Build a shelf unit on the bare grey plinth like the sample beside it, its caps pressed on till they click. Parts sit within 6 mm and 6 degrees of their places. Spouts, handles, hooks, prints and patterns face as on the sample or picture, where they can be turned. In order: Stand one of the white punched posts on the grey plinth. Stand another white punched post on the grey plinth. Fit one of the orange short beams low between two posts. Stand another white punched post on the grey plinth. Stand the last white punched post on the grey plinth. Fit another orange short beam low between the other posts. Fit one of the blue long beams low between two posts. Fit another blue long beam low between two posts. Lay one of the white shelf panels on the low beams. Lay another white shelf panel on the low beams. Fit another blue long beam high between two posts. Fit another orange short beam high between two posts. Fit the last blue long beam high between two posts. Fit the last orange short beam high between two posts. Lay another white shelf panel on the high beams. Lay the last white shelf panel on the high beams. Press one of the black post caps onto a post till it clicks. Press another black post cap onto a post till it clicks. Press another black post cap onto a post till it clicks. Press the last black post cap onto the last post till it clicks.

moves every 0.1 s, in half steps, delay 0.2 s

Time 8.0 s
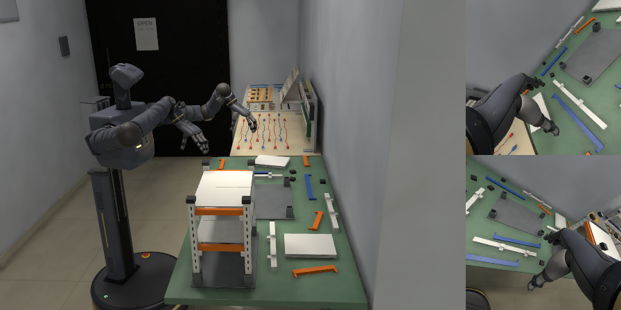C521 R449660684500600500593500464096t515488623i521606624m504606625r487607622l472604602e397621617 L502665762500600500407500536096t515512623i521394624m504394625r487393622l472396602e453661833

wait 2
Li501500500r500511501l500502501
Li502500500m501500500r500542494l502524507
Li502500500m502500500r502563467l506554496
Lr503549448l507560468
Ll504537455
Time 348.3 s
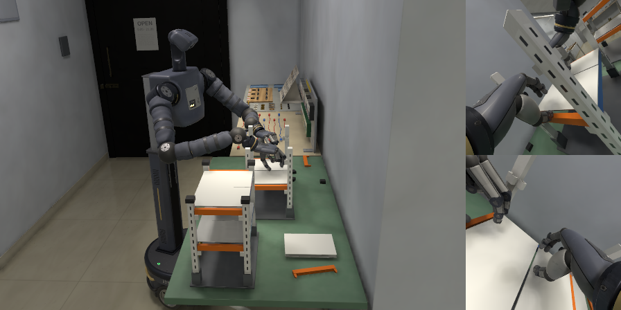C521 R537683681531595499595469505040t515520624i524574625m507574625r490540566l479539560e421662678 L534682718531580448465560572039t515480624i523426625m506426625r490460566l478461560e514670841

R499478504 L494484515
R499464508 L491476522
R497446519499494504500 L493470533503494504500
R493428530500488510500 L499464547504486510500
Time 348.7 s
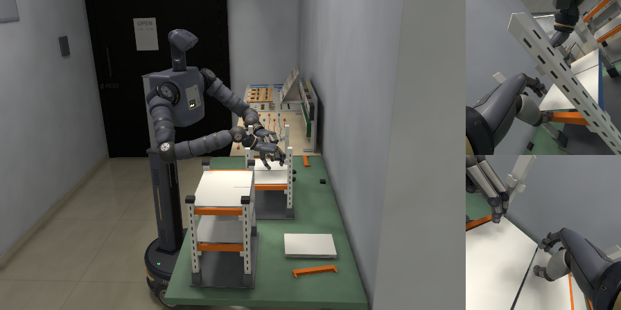C521 R536680681531595499595469505040t515520624i524574625m507574625r490540566l479539560e421661677 L534680720531580448465560572039t515480624i523426625m506426625r490460566l478461560e515670843

R487418545500482514500 L512462565504480514500e514484536
R481416560501480518500 L529464582506476515500
R479418570501478518500 L541466593506476515500
R478422576501478516500 L545468594506476515500
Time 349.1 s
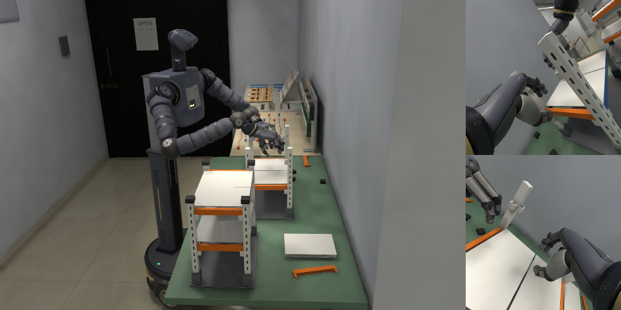C521 R534664689524597501596476515040t515520624i524574625m507574625r490540566l479539560e428653674 L535673732530583454453555569040t515480624i523426625m506426625r490460566l478461560e518667851

R474426577500478514500 L547468594505472515500
R472430577502476512500 L545466592505472515500e511468555
R471438582502472512500 L545466592505472515500e509464555
R469448584502468514500 L547464594502472514500e505466554
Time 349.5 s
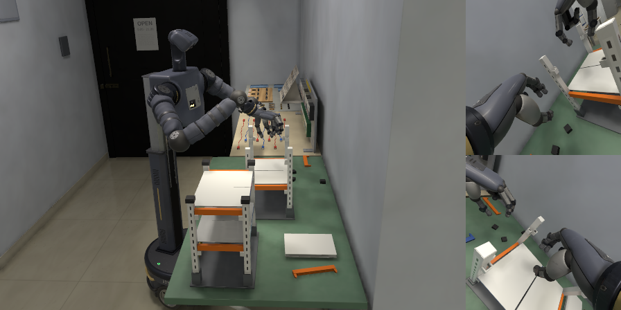C521 R527646708511599505594488533040t515520624i524574625m507574625r490540566l479539560e438645675 L546665755528589464432545558040t515480624i523426625m506426625r490460566l478461560e519661863

R469464582502464512500 L545466594502472514500e501468555
R470482576502462510500 L543466594502474512500e499466555
R471500570501462508500 L543464592502474510500e497462555
R470518564501462506500 L543466590500476510500
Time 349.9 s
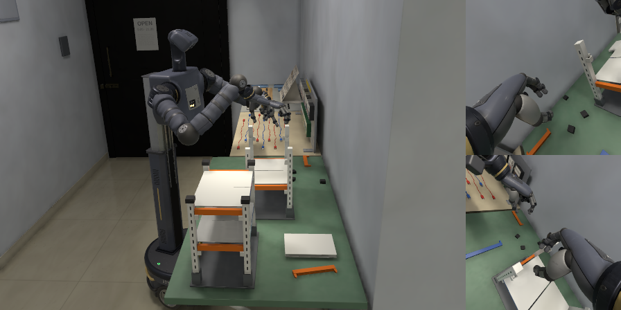C521 R521638724502600507585495553040t515520624i524574625m507574625r490540566l479539560e447641678 L555658773526592470419538545040t515480624i523426625m506426625r490460566l478461560e520654876

R468538564500462502500 L537470581500476510500
R466556566498464500500 L531478566500478510500
R466570564498464500500 L519486540499484506500
R467578562500466500500 L509492517501488504500
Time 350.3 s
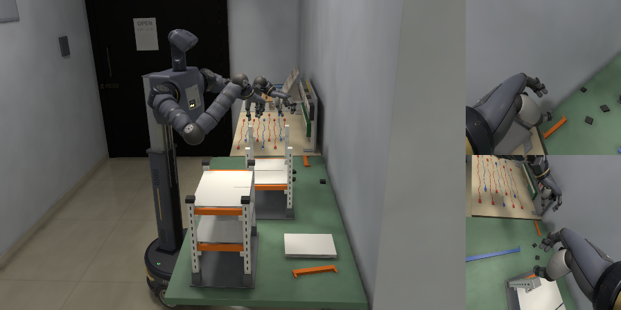C521 R514644738497600506566497575040t515520624i524574625m507574625r490540566l479539560e449646682 L563652792524594474409531529040t515480624i523426625m506426625r490460566l478461560e518647886

R469584560500470498500 L503498504
R469588558500472498500
R468592554498474498500
R472594551498476498500
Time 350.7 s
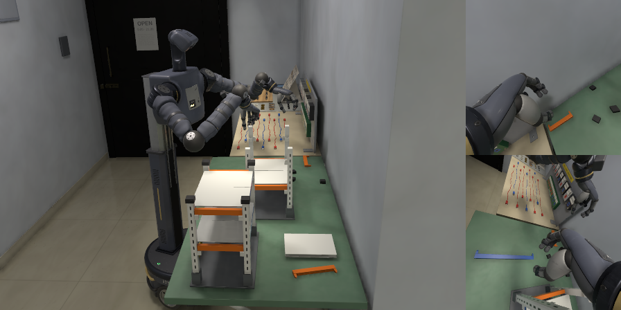C521 R507661751497600504546498589040t515520624i524574625m507574625r490540566l479539560e447656686 L565650796523594475407529522040t515480624i523426625m506426625r490460566l478461560e518647886

R475596549497474496500
R479598544499474496500
R483600535499474496500
R490604526497474496500
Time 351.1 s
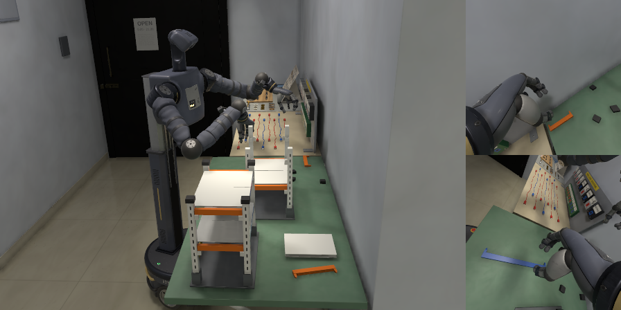C521 R501685764498600502526499597040t515520624i524574625m507574625r490540566l479539560e443666691 L565650796523594476407529522040t515480624i523426625m506426625r490460566l478461560e518647886

R500606512497478496500
R507604503500484498500
R511590494500492498500
R513570492
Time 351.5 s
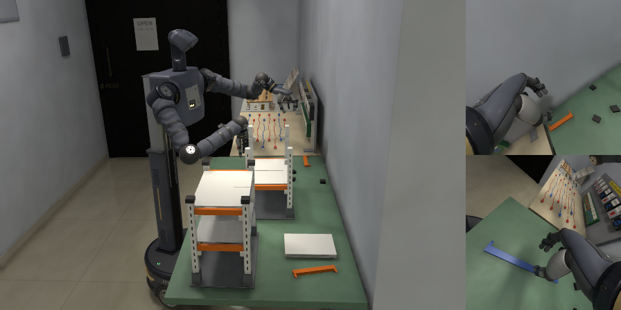C521 R500705767500600500511500599040t515520624i524574625m507574625r490540566l479539560e440673696 L565650796523594476407529522040t515480624i523426625m506426625r490460566l478461560e518647886

R511544492
R505524495500500500500
R504508497
hold
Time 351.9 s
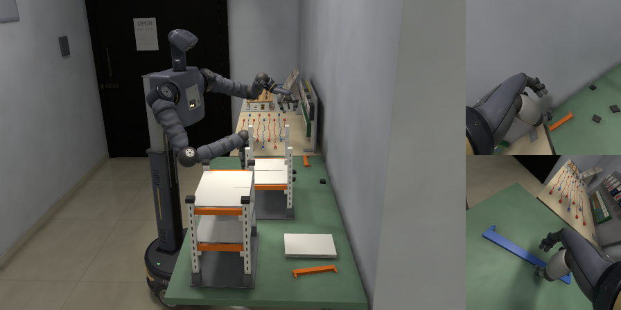C521 R503718765500600500509500600040t515520624i524574625m507574625r490540566l479539560e438676698 L565650796523594476407529523040t515480624i523426625m506426625r490460566l478461560e518647886

hold
hold
R500508500
R500518500
R498526500
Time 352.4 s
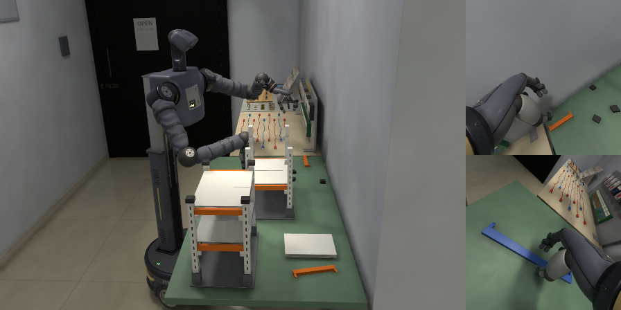C521 R503719765500600500509500600040t515520624i524574625m507574625r490540566l479539560e438676698 L565650796523594476407529523040t515480624i523426625m506426625r490460566l478461560e518647886

R500528500502500500500
R500522500
R500512500
hold
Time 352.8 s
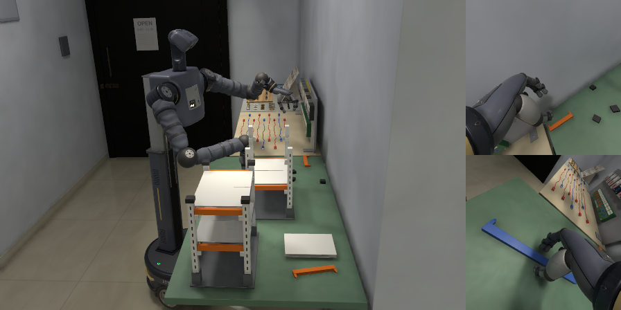C521 R503725765500600501508499600040t515520624i524574625m507574625r490540566l479539560e437677699 L565650796523594476407529523040t515480624i523426625m506426625r490460566l478461560e518647886

R500502500
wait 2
Rt500509500i500491500m500491500
Rt500512500i500488500m500488500
Rt500513500i500487500m500488500
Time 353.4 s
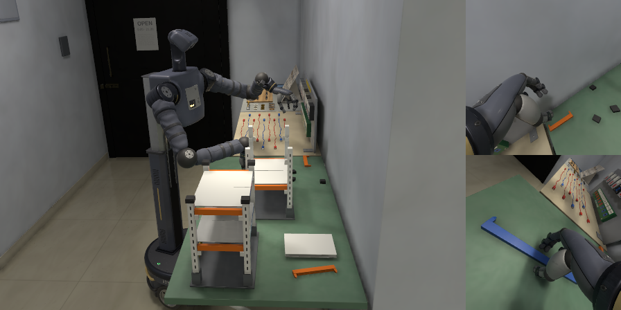C521 R503725765500600501509499600040t515519624i524574625m507574625r490540566l479539560e437678700 L565650796523594476407529523040t515480624i523426625m506426625r490460566l478461560e518647886

Rt500508500i500494500m500494500
Rt500506500i500496500m500495500
Rt500505498i500497499m500498499
Rt501511496i499494498m499496498r500500498l500500498
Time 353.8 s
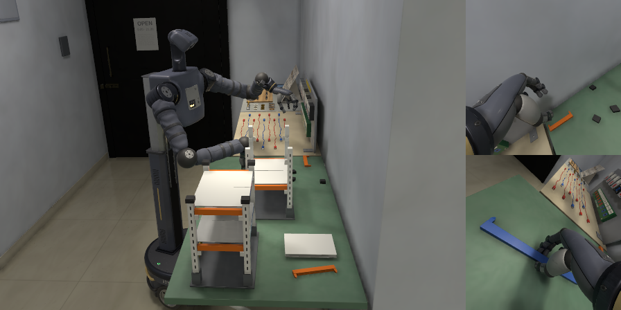C521 R503725765500600500509499600018t515529626i524561626m507561626r490540566l479539560e437677700 L565650796523594476407529523040t515480624i523426625m506426625r490460566l478461560e518647886

Rt501518494i499492497m499493496r500500497l501500497
Rt502519494m499493497r500500497
Ri498492497m500493497r500500497l501501497
Rr500500497
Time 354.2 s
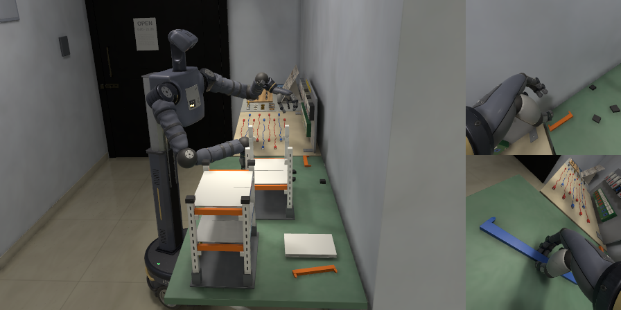C521 R503725765500600501508499600015t515530624i524560625m506560625r490540563l479539557e437678700 L565650796523594476407529523040t515480624i523426625m506426625r490460566l478461560e518647886

Rr500500497l500500498
Rr500500497l500500498
R500500500
R500496500r500501498l500501498
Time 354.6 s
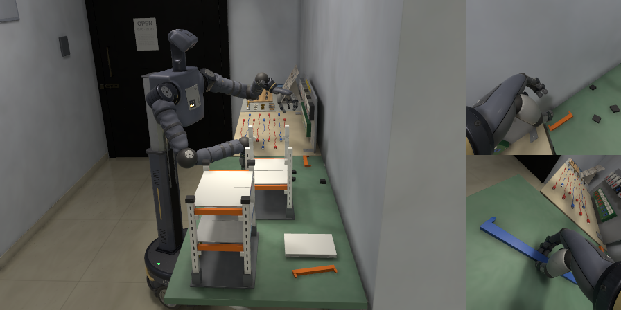C521 R503725765500600501508499600015t515530624i523560625m507560625r490540559l479540554e437678700 L565650796523594476407529523040t515480624i523426625m506426625r490460566l478461560e518647886

R500490502
R500480502
R499466506r499501499l500501499
R500448510
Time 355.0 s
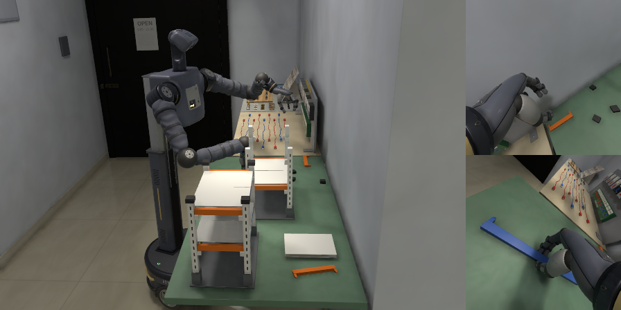C521 R503723766500600501508499600015t515530624i523560625m507560625r491541558l479540552e438677699 L565650796523594476407529523040t515480624i523426625m506426625r490460566l478461560e518647886

R503428516498498500500
R502410522498496498500t501518495r500501499l500501499
R502398526492494491500
R502394522487488484500
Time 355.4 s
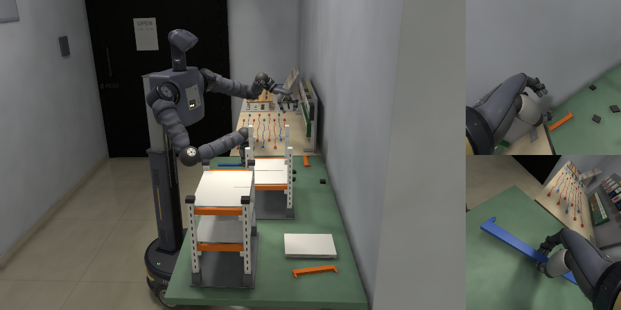C521 R503708769501600500507500600015t515530624i523560625m507560625r490542557l478542551e442673698 L565650796523594476407529523040t515480624i523426625m506426625r490460566l478461560e518647886

R504396512482482479500
R506398501480480477500
R507400491478480477500
R509404482478480477500
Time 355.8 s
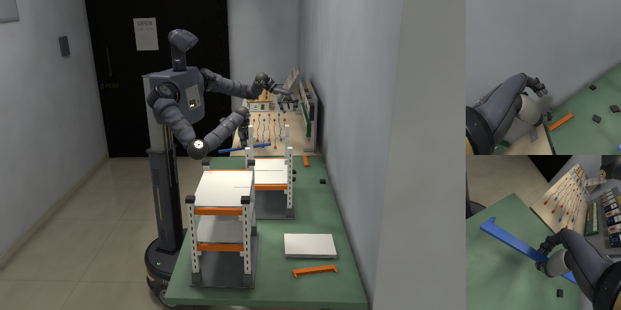C521 R505683771519597487495514599015t515531624i523560625m507561625r490542556l478542551e453664697 L565650796523594476407529523040t515480624i523426625m506426625r490460566l478461560e518647886

R510406474480480477500
R511406470480480477500
R512406464478480477500
R514406461478480479500
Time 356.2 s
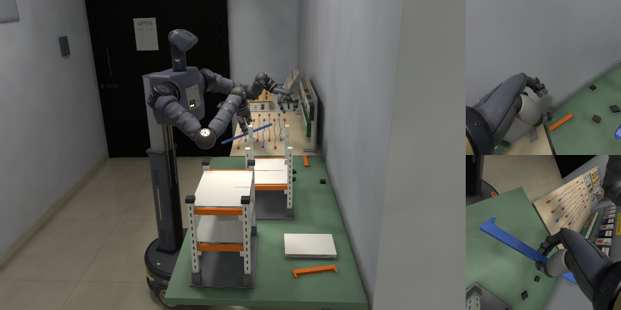C521 R508665765536591478485529595015t515531624i523560625m507561625r490542556l478542551e462650695 L565650796523594476407529523040t515480624i523426625m506426625r490460566l478461560e518647886

R515412457478478479500
R517416455478478479500e501416467
R516424451478478479500e493418467
R518430448478478479500e487438472
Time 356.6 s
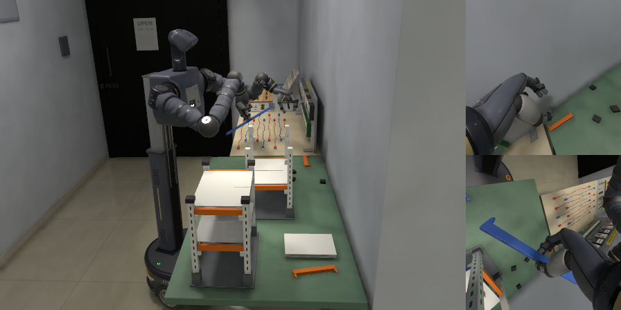C521 R512645756554579471477547585015t515531624i523560625m507561625r490542556l478542551e465633690 L565650796523594476407529523040t515480624i523426625m506426625r490460566l478461560e518647886

R520438446478478479500e479448469
R521446444478480479500e470440466
R521454442478478479500e466458467
R523460440478478479500e467478471
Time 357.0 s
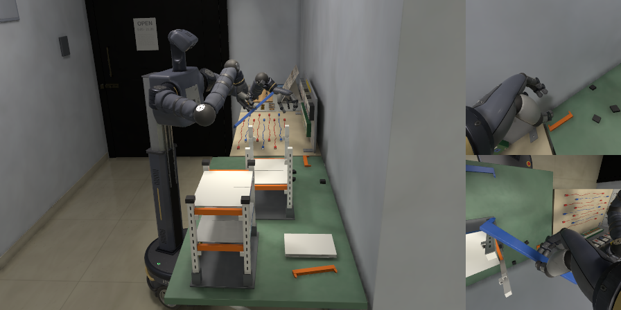C521 R517629743572562470473566570015t515531624i523560625m507561625r490542556l478542551e460620683 L565650796523594476407529523040t515480624i523426625m506426625r490460566l478461560e518647886

R526470435478478479500e460492468
R529478428476478479500
R530486424476478479500
R532494422478478479500
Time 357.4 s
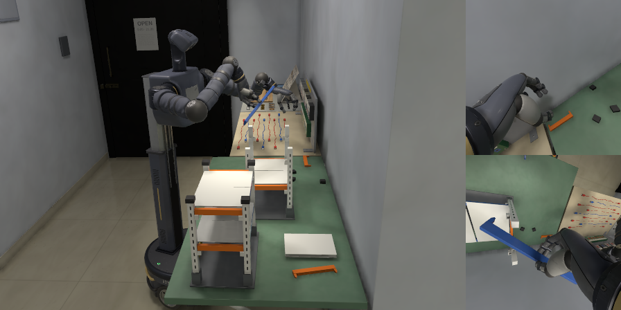C521 R523623730584547473473579555015t515531624i523560625m507561625r490542556l478542551e452617677 L565650796523594476407529523040t515480624i523426625m506426625r490460566l478461560e518647886

R534498420476480479500
R535504417476480477500
R540510419476480477500
R542516418474480480500
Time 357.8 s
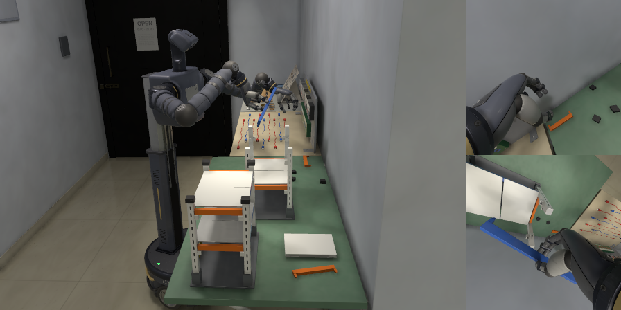C521 R532622711595527482481592535015t515531624i523561625m507561625r490542556l478542551e441621671 L565650796523594476407529523040t515480624i523426625m506426625r490460566l478461560e518647886

R544526420474482480500
R546538422472486478500i499491497m499491496r500501500
R547546428473488480500
R544548434473492482500
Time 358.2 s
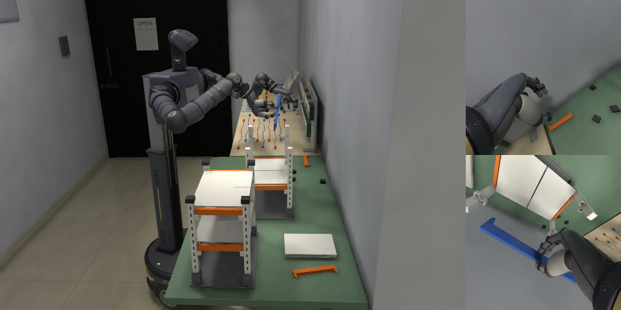C521 R541627696599511489491598516015t515531624i523561625m507561625r490543556l478542551e432627667 L565650796523594476407529523040t515480624i523426625m506426625r490460566l478461560e518647886

R536544446478496487500
R524540462487498494500
R513530480
R505520493
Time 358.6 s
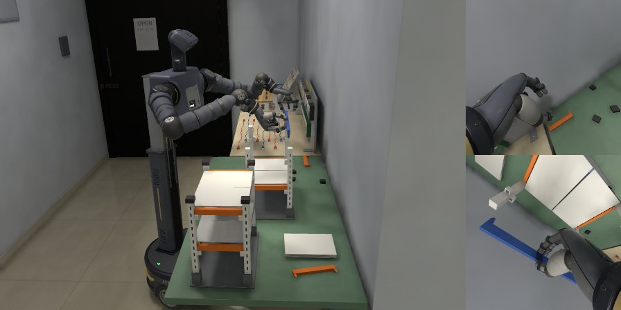C521 R549636683600501493499600500015t515531624i523560625m506561625r490543556l478542551e430632667 L565650796523594476407529523040t515480624i523426625m506426625r490460566l478461560e518647886

R502510498
hold
hold
R498498502
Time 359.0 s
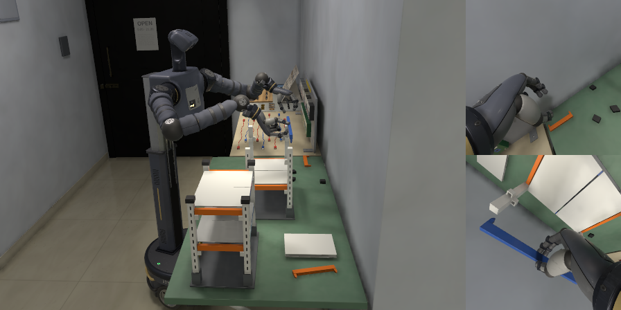C521 R549639682600501493499600500015t515531624i523560625m506561625r490543556l478542551e429633668 L565650796523594476407529523040t515480624i523426625m506426625r490460566l478461560e518647886

hold
R498500500
R498504500
R496512501500500502500
R494520501503500504500
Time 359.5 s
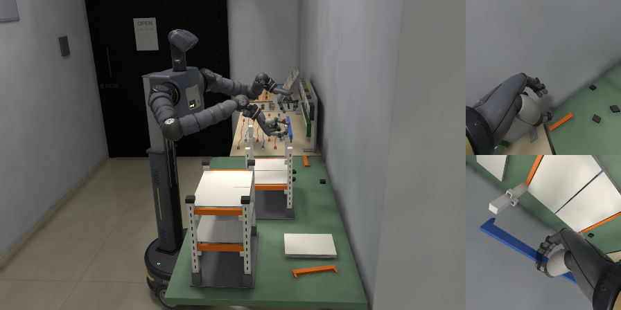C521 R549640682600501493500600500015t515531624i523560625m506561625r490543556l478542551e429633668 L565650796523594476407529523040t515480624i523426625m506426625r490460566l478461560e518647886

R496526501
R498528500
R500528500
R500530500
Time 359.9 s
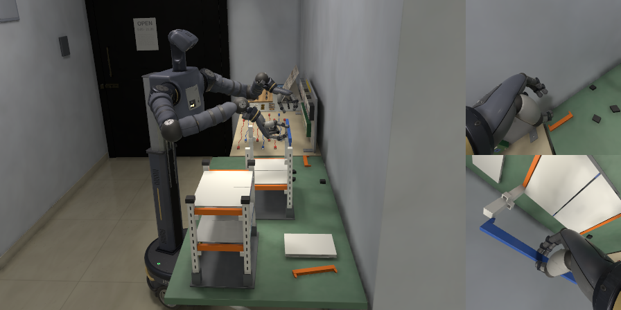C521 R549645682600502493498600501015t515531624i523561625m506561625r490543556l478542551e428635668 L565650796523594476407529523040t515480624i523426625m506426625r490460566l478461560e518647886

R500530500
R498530500
R498530500
R498528500
